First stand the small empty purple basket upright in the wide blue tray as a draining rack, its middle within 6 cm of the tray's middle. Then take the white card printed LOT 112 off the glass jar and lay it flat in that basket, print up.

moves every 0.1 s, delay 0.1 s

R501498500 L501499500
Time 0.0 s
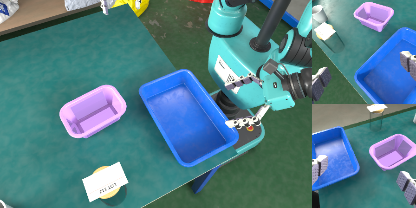C558 R465635442509558419403522504116e548548476 L547635338423563510515502599116e626548419

R501501500 L501501500e500502499
R501508500e499510500 L501508500e500509499
R501517500e499519500 L502517500e500518499
R501526500e498526500 L502527500e499524497
R501532500e496530501 L501533500e498526494
R502532500e497530501 L501532500e498527495
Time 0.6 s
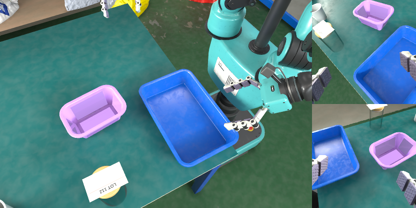C558 R465639442510558419403522504116e547553476 L547640338424564510515502599116e626553418

R502529500e498529500 L501529500e499528497
R502526500e500528500 L501527500e500528500
R501521500e503527499 L502522500e501530504
R501514500e503521499 L501514500e502523505
R501506500
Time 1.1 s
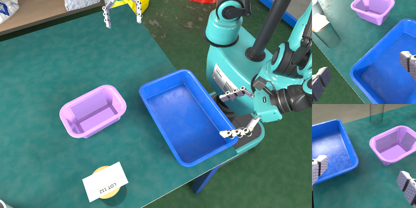C558 R465652442510558419403522504116e547564476 L547652338423564510515502599116e626564418

hold
hold
hold
R493507491500506500493
R484515481501513499482
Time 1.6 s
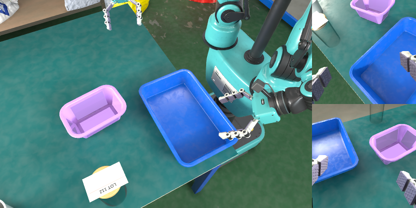C558 R465653442510558419403522504116e548567476 L547654338423564510515502599116e626567419

R474525468502521499500
R467531460502526498480
R463535455502530498500
R460537453502532498487
R459538452502534498500
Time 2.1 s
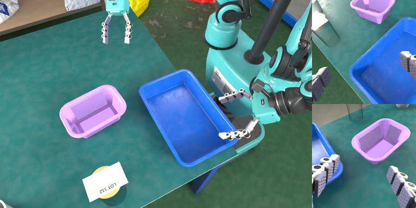C558 R455663430490560420408524529087e545568473 L547654338424564510515502599116e626567419

R460538452502534498488
R460538453502533499500
R462536455503532499493
R467531461502528499500
R475523469502522499500
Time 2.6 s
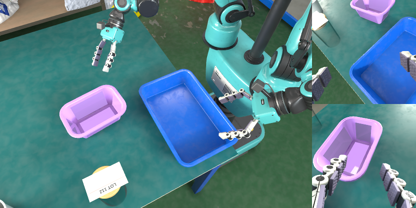C558 R438679412460563434430525567060e536572464 L547654338424564510515502599116e626567419

R484514480501514500500
hold
hold
hold
hold
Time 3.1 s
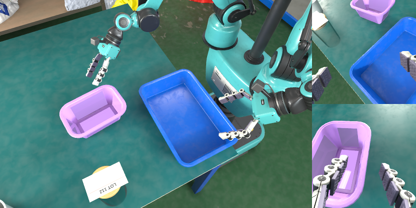C558 R431686404448564444445525580060e531575458 L547654338423564510515502599116e626567419

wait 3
R501497501
hold
R502497501
hold
hold
